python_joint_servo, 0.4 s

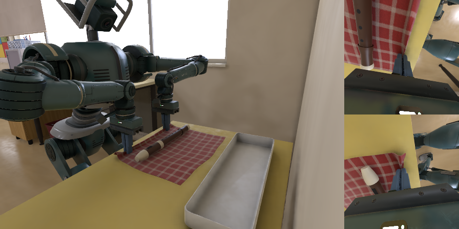R joints 88 37 -102 136 -100 82 11, 273 -107 14, -1 0 -100, -100 2 1, 2. L joints 87 45 -102 141 77 -83 6, 271 135 13, 2 0 -100, -100 2 -2, 2. Torso joints 263. Base. Camera 755 -567 340, -52 80 -30, 84 54 -2
right.servo_j([1.535, 0.653, -1.774, 2.380, -1.740, 1.440, 0.189])
right.gripper.move(0.002)
left.servo_j([1.521, 0.779, -1.778, 2.457, 1.338, -1.445, 0.106])
left.gripper.move(0.002)
torso.move(0.263)
base.move(0.000, 0.000, 0.000)

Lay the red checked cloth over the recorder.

right.servo_j([1.588, 0.669, -1.697, 2.354, -1.580, 1.476, 0.123])
right.gripper.move(0.000)
left.servo_j([1.579, 0.785, -1.698, 2.415, 1.534, -1.485, 0.036])
left.gripper.move(0.003)
